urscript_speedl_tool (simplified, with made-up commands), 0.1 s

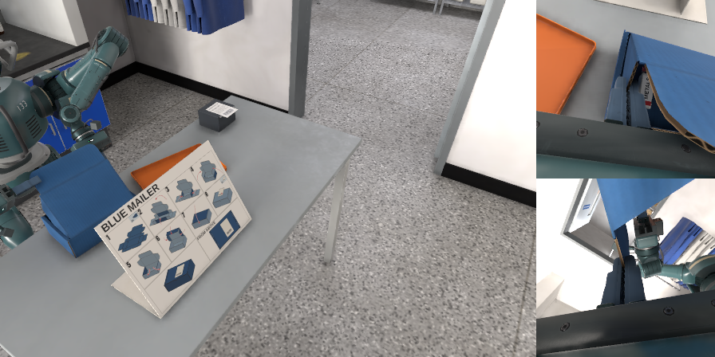R -663 748 852, 63 -1 78, -54 71 44, 2. L -519 831 996, 53 71 -45, -62 -3 -78, 2. Base. Camera 964, 0 66 76, 100 0 0

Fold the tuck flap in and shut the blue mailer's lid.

right: speedl(in_tool([0.000, 0.000, 0.000, 0.00, 0.00, 0.00]), a=5)
right: rq_move(255)
left: speedl(in_tool([0.002, -0.008, -0.013, -0.02, 0.03, -0.02]), a=5)
left: rq_move(204)
set_base([0.000, 0.000, 0.00])
